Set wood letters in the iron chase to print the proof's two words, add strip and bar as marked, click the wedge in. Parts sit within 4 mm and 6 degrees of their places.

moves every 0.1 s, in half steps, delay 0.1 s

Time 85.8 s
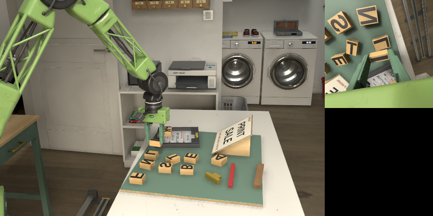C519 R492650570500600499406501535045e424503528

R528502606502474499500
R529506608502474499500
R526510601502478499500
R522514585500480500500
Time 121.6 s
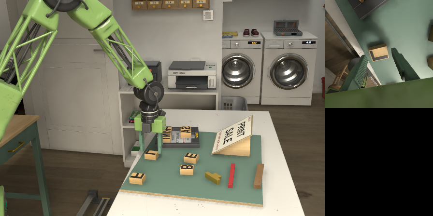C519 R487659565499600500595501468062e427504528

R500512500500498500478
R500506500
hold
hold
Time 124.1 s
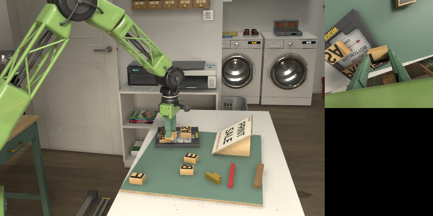C519 R507650586500600500459500409045e434512537

R534500536500578500500
R533500534499576498500
R531502532500576500500
R531506534502576499500
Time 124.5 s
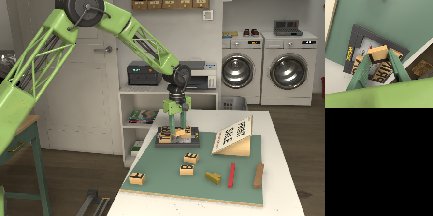C519 R514650594500600500415500447045e438518541

R530510531502570499500
R527514527500560500500
R518514518499540498500
R507510508499520498500
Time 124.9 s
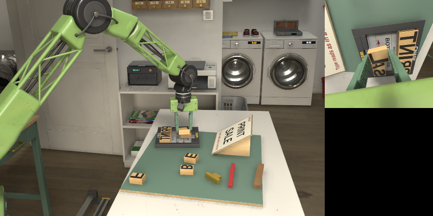C519 R521652601500600500400500497045e443524546

hold
hold
hold
hold
hold
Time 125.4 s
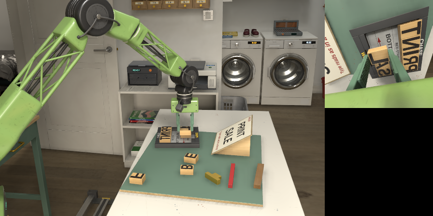C519 R522653602501600500400501506045e444525547

R500506500501500502500
R500514500
R502522499
R500522500
R502522501
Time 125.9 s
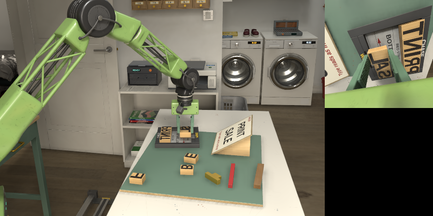C519 R522656602500600500400500506045e445526547

R502518501
R503512503
R503506503
hold
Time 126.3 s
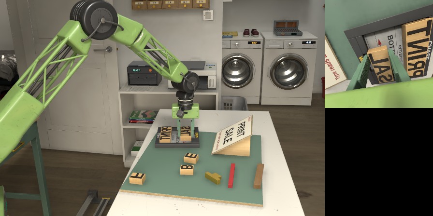C519 R522660602500600500400500506045e446528549

R502502501
hold
hold
R500500500500500500500
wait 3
R500500500500500500510
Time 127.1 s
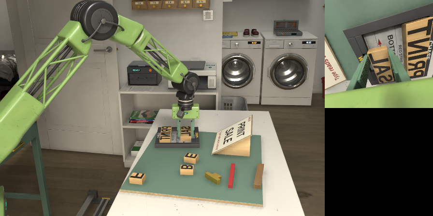C519 R522660602499600500400499506045e447528549

R500500500500500500505
hold
hold
R500496500
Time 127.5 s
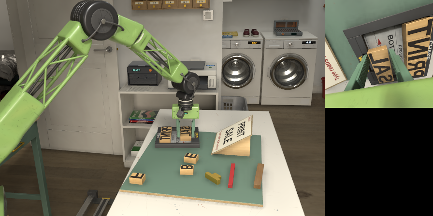C519 R522660603499600500400499506050e447528549

R502488501
R503476495
R502464480500504500500
R502462458499508498512
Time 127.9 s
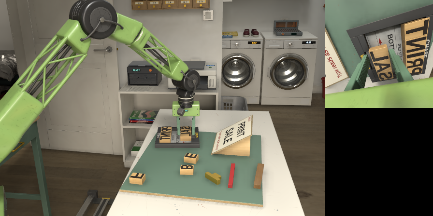C519 R523657602499600500400499507050e446527548

R504476430499514498500
R504488409500520500500
R506498396500522500500
R505500394500520500500
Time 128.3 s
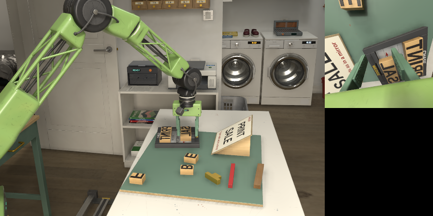C519 R524652585500600500402500519062e444521539

R505506394500522500500
R505510400498522501500
R505516413498518501500
R504520436500512500500
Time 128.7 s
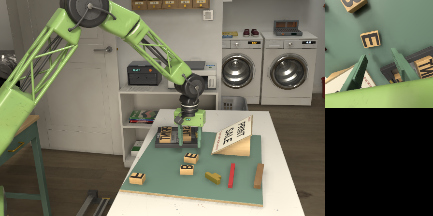C519 R525653563500600500406500534062e445516526

R502514464500506500500
R500508485
hold
hold
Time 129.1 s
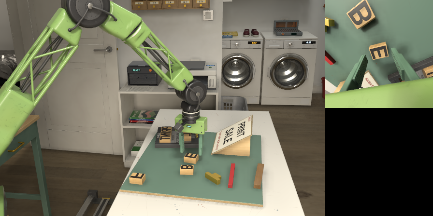C519 R525657556500600500407500538062e446515521

hold
hold
R500504500500502500500
R499510498
R499518498
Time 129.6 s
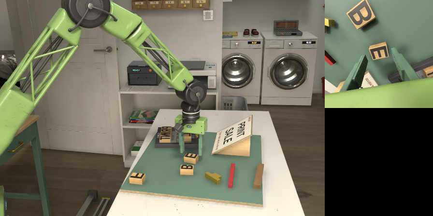C519 R525657556500600500408500538062e447515521

R500522500
R500518500
R500512500498500501478
hold
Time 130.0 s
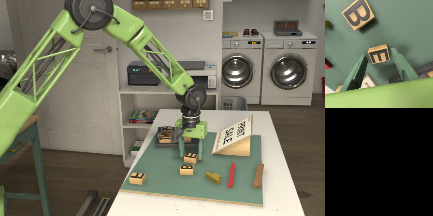C519 R525661555500600500408500539062e449517522

R501502502500500500500
hold
hold
hold
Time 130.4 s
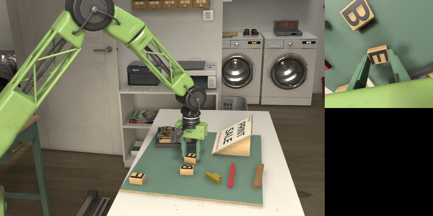C519 R525662556500600499408500539045e449518522

R500498500
R500490500
R500478500
R498460501500496500500
R499450504500490500500
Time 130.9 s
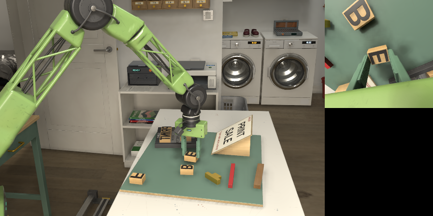C519 R525659556500600499408500539045e448517522

R500458513500470500500
R498474520500446500500
R497488526500430500500
R499494530500420500500
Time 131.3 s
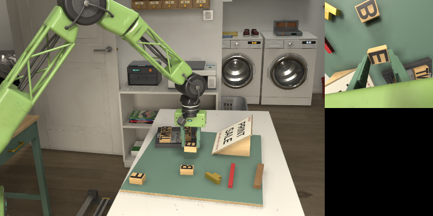C519 R525651558500600499401500516045e444513522

R499500532500418500500
R497502530500418500500
R497500530500418500500
R497500532500416500500
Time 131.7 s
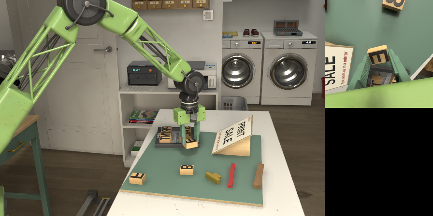C519 R524650565501600500410500456045e443514525

R497500532500416500500
R497500532500418500500
R497500530500418500500
R497500530500416500500
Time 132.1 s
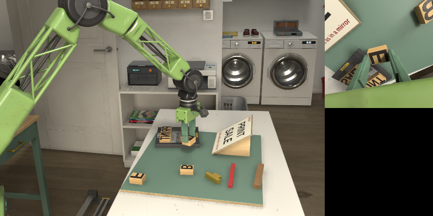C519 R524650572501600500454500411045e443515529

R497500530500416500500
R497500532500418500500
R497500532500418500500
R499502530500416500500
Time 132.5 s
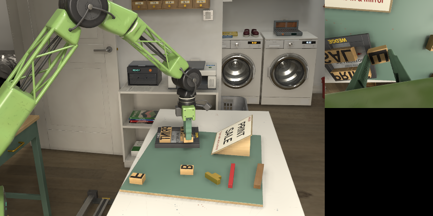C519 R523650579501600500515500401045e442517533

R497500530500416500500
R497498532500418500500
R497502532500418500500
R499506530500416500500
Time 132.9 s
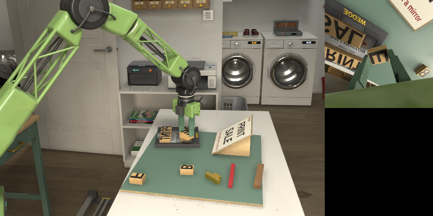C519 R522650585500600500571500430045e442518536

R498508528500422500500
R497512526500430500500
R498514520500450500500
R498510509500474500500
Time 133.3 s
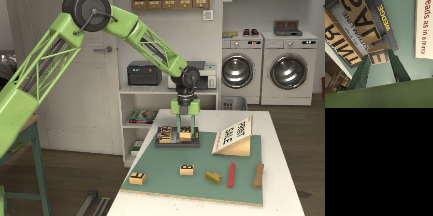C519 R522652592500600500598500481045e443521540

R499504502500490500500
hold
hold
hold
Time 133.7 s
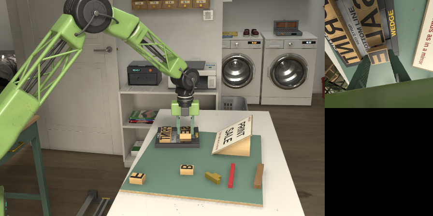C519 R522653593500600500600500493045e444522542

hold
R499506498
R499510498
R500512500500498500500
R500510500
R501510502
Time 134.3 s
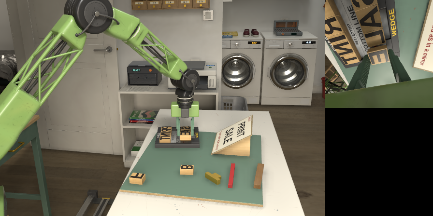C519 R521655593500600500600500494045e444522542

R499508504
R499508504
R500508500
R502510499
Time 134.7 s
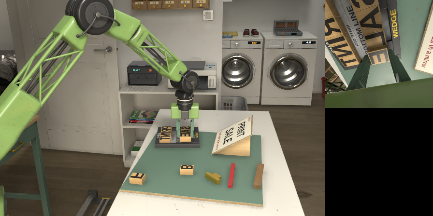C519 R521657593500600500600500494045e445523543

R502510499
R502510499
R502510499
R502508501
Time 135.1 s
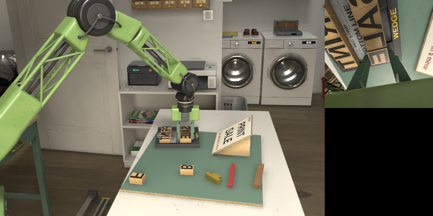C519 R522659593500600500600500494045e446524543

R502504501
hold
hold
R502500499500500500510
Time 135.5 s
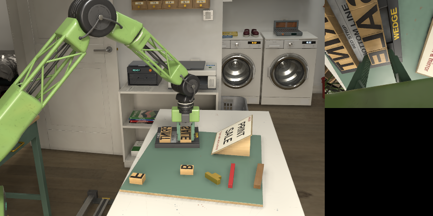C519 R522660593500600500600501494045e446525544

R502500499500500500505
hold
hold
R500494500
R500486500
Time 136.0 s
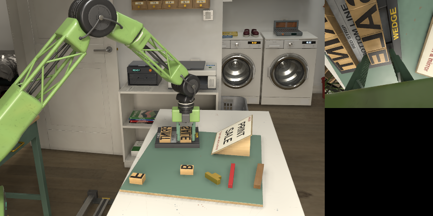C519 R522660593499600500600501494050e447525544

R504472493
R510462478500502500500
R523464453500504500480
R538480426500506500500
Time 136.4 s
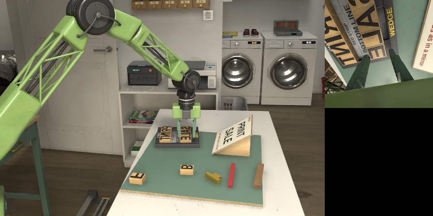C519 R523655591500600500600500493050e445523541

R549492408500506500500
R553498398500508500500
R554500396500508500500
R554500396500508500500
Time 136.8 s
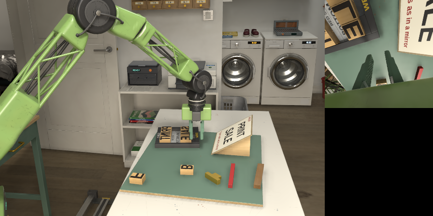C519 R533652572500600500599500488030e449521530

R552500396499508498500
R554500396499508498500
R554504396500508500500
R554510396498508501500
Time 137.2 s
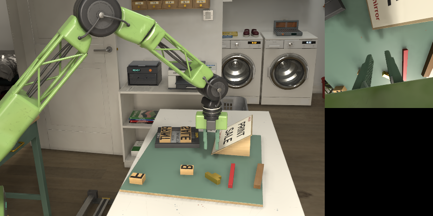C519 R545652549500600501598500482030e456522517

R551516405498506499500
R542528418499506498500
R531528443
R516520470500502500500
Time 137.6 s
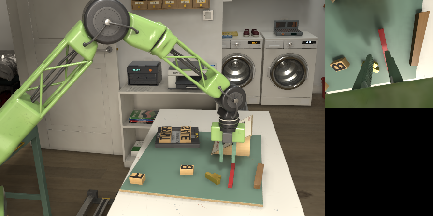C519 R555656528500600500597500477030e463526506

R505510490
R501506498
hold
hold
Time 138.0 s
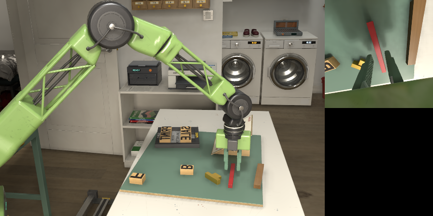C519 R558659524500600501597500476030e466528504

hold
R499506502
R499512502498502501500
R498520501
R500524500500500500500
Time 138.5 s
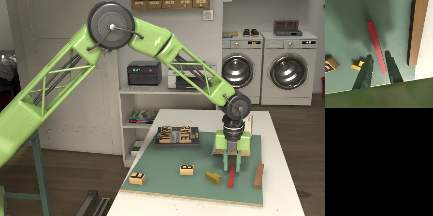C519 R557660525500600500597500476030e466528504

R500520500
R500514500500500500479
hold
hold
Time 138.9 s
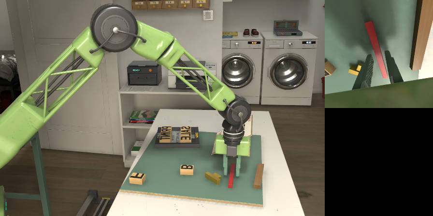C519 R557664525500600500597500476030e468530504

R500500500
hold
hold
R500498500
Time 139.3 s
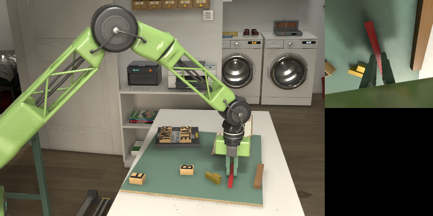C519 R557664525500600500597500476013e468530505

R500490500
R500478500
R499460504
R495448512
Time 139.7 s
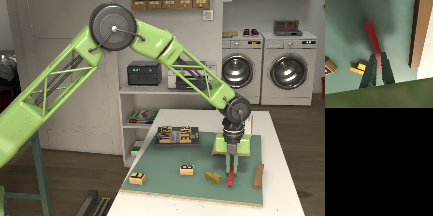C519 R557661525500600500597500476013e467529504

R481456533500498500500
R467474558500496500500
R456488582500494500500
R447496595500494500500
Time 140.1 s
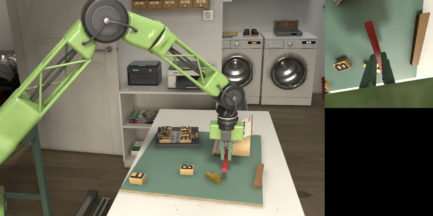C519 R552653534500600500597500478013e462524508

R445502600500494500500
R445500600500494500500
R445498600501494502500
R445500600501494502500
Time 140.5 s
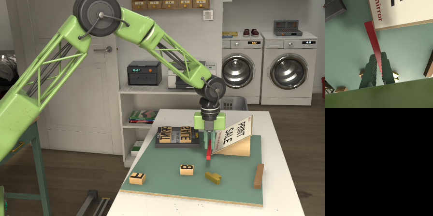C519 R540653556500600499598499482013e454521520

R445500600500494500500
R443498601502494499500
R445500600502492499500
R447502600500492500500
